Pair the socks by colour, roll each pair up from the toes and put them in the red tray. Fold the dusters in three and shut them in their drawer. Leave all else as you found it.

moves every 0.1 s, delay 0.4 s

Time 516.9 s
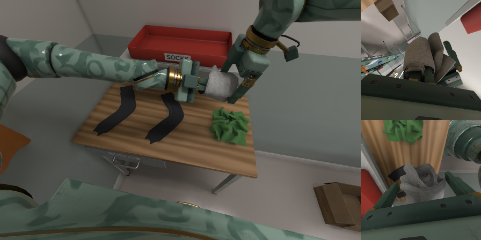C554 R531572330476597507502508400110e595507277 L527568327597524504515427566004e405537314 E511554

hold
hold
R500499500500500500497
hold
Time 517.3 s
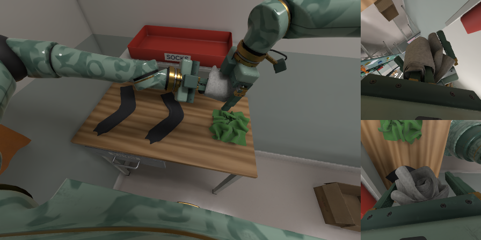C554 R530577329476597507502508400110e595509278 L527568327597524504515427566004e405537314 E511554

R500500499500500500497
R500500499
R500500499500500500497
R500499500
R500499500501500500497
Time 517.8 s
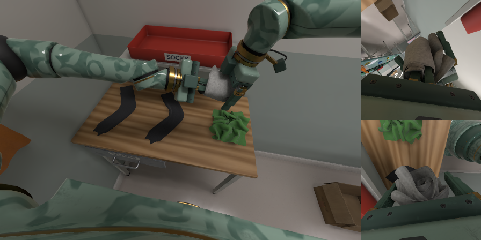C554 R530577329476597507502508400104e595509278 L527568327597524504515427566004e405537314 E511554

hold
R500500499500500500497
hold
R499500499500500500497
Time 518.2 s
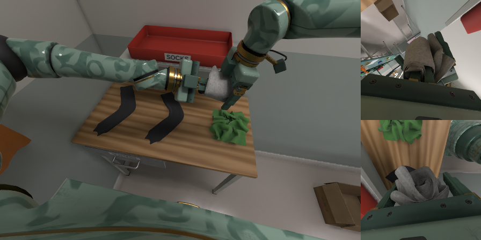C554 R530577329476597507502508400098e595509278 L527568327597524504515427566004e405537314 E511554

hold
R500499500500500500497
hold
R500499499500500500497
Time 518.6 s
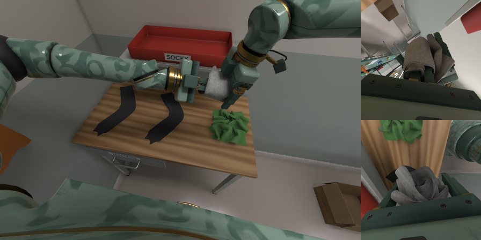C554 R530577329476597507502508400092e595509278 L527568327597524504515427566004e405537314 E511554

hold
R500499500500500500497
R500500500
R500500499500500500497
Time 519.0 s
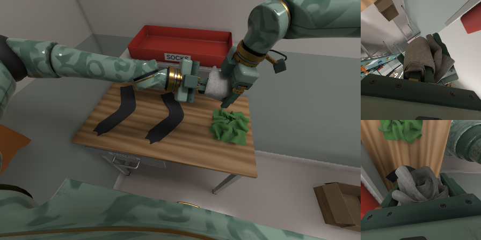C554 R530577329476597507502508400086e595509278 L527568327597524504515427566004e405537314 E511554

R500500499
R500499500500500500497
hold
R500500499500500500497
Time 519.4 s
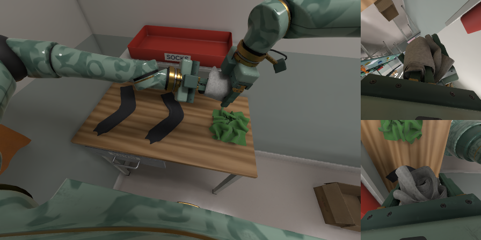C554 R530577329476597507502508400080e595509278 L527568327597524504515427566004e405537314 E511554

R500500499
R500500499500500500497
hold
R500499500500500500497
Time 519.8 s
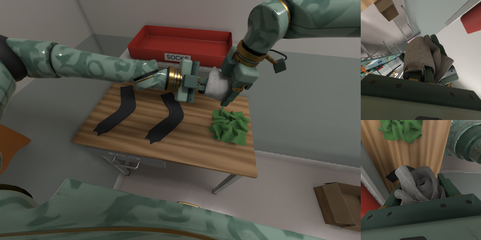C554 R530577329476597507502508400074e595509278 L527568327597524504515427566004e405537314 E511554

R500499500
R500499499500500500497
hold
R500500499500500500497
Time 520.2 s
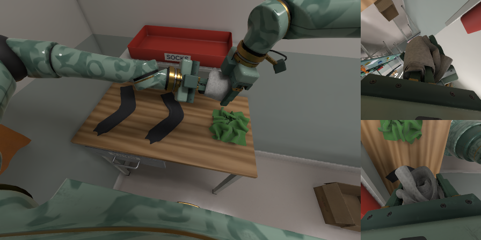C554 R530577329476597507502508400068e595509278 L527568327597524504515427566004e405537314 E511554

R500500500
R500500500500500500497
hold
R500499499500500500497
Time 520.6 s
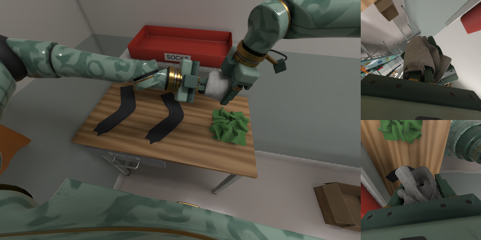C554 R530577329476597507502508400062e595509278 L527568327597524504515427566004e405537314 E511554

hold
R500499500500500500497
hold
R499500500500500500497
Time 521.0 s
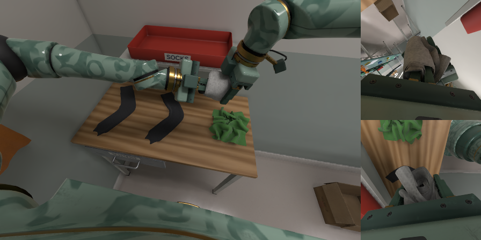C554 R530577329476597507502508400056e595509278 L527568327597524505515427566004e405537314 E511554

hold
R500499499501500500497
L500499499
R500499500500500500497
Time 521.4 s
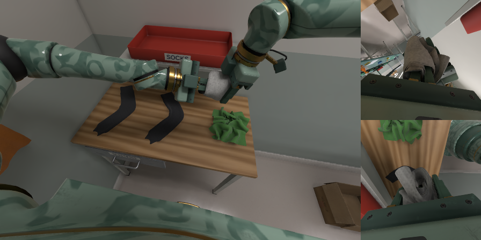C554 R530577329476597507502508400050e595509278 L527568327597524505515427566004e405537314 E511554

hold
R500500500500500500497
R500500500
R500499500500500500497
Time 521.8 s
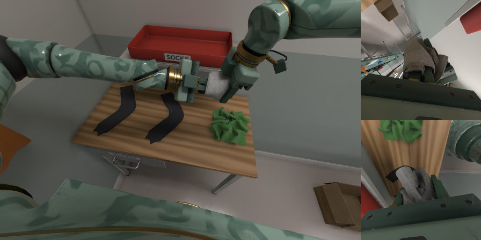C554 R530577329476597508502508400045e595509278 L527568327597524505515427566004e404537314 E511554

hold
R500499501500500500497
hold
R499500500500500500497
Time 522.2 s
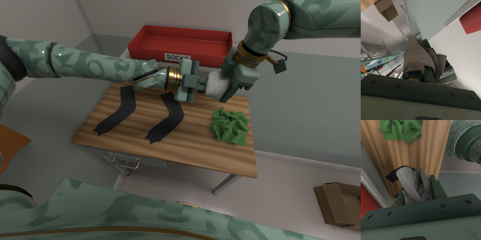C554 R530577329476597507502508400040e595509278 L527568328597524505515427566004e404537314 E511554

R499499500
R499499500500501500497
hold
hold
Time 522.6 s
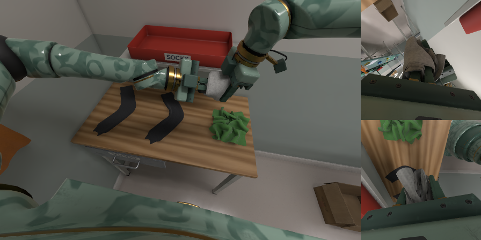C554 R530577329476597507503508400036e595509278 L527568328597524505515427566004e404537314 E511554

R500499501500500500497
hold
hold
hold
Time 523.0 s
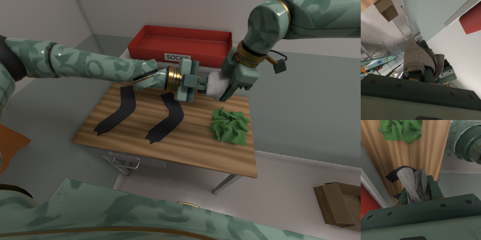C554 R530577329476597507502508400034e595509278 L527568328597524505515427566004e404536314 E511554

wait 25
L500500499500500500500
hold
R499499500500500500497
R499499500500500500496
L500500499500500500500
hold
hold
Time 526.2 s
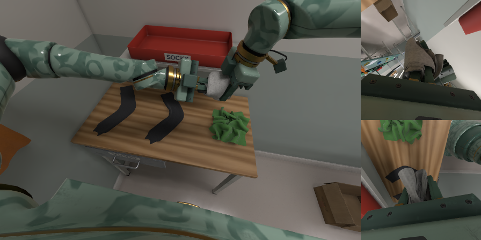C554 R530577329476597507502508400032e595509278 L526568328597524505514427567004e404537314 E511554

hold
L501499499500500500510
L501499499500500500505
hold
R499499500500500500497
R499499500500500500508
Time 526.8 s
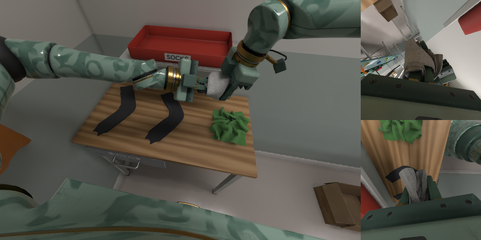C554 R530577329476597507502508400029e595509278 L526568328597524506514427567004e404537313 E511554

R499499499500500500508
hold
R500499500 L501500497500501500500
R501500500 L501500496501502500500
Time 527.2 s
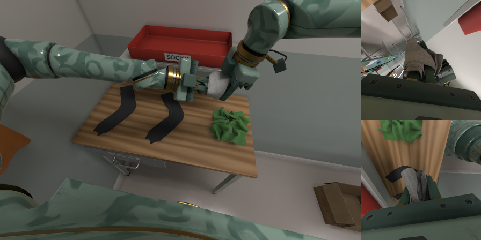C554 R530577329476597507502508400027e595509278 L526568328597524506514427567008e404537313 E511554

R502500500 L499500496
R504500500500500500508 L498499497
R505500500 L496498498
R505501500500500500508 L495498499
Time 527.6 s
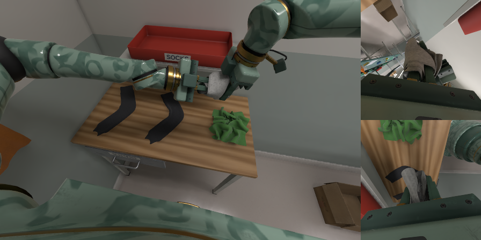C554 R530577329476597507503508400026e595509278 L526568328597524505514427567008e404536313 E511554

R505501500 L494498499
R506501500500500500497 L494498499
R506501500 L494498499
R505501500 L494498499
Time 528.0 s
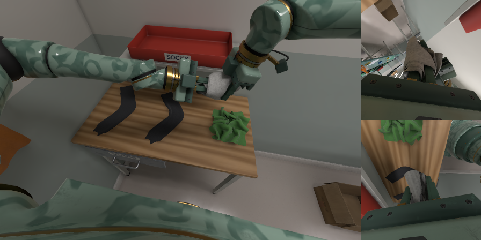C554 R532577329476597507503508400023e596510277 L525567327597524505515426566008e403536313 E511554

R503500499
R502500499
hold
R500499499
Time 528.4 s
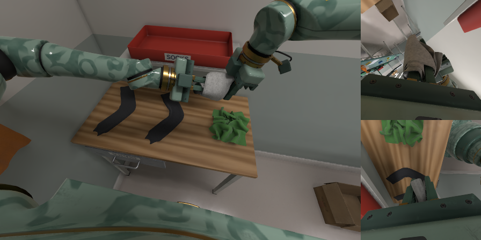C554 R534578329476597507503508400020e598510277 L523567327597524504515426566008e400534312 E511554

R499499499500500500535
hold
hold
hold
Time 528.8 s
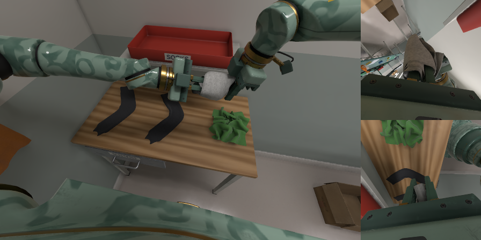C554 R535578329476597507503508400020e598510276 L522567327597524504515426566008e400534312 E511554

R500500500500500500529
hold
hold
hold
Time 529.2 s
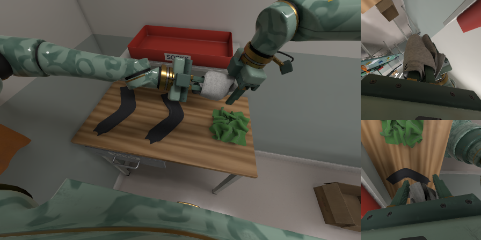C554 R535578329476597507503508400055e598510276 L522567327597524504515426566008e400534312 E511554

hold
R497498499
R494497498
R491497498
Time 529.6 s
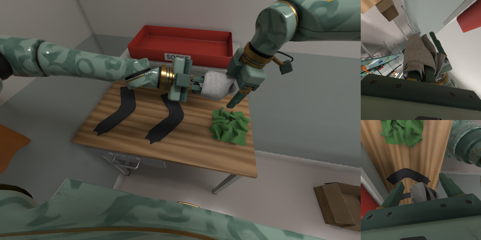C554 R535578329476597507503508400084e598510276 L522567327597524504515426566008e400534312 E511554

R489497498
R488497499
R489496498501500500500
R490497498
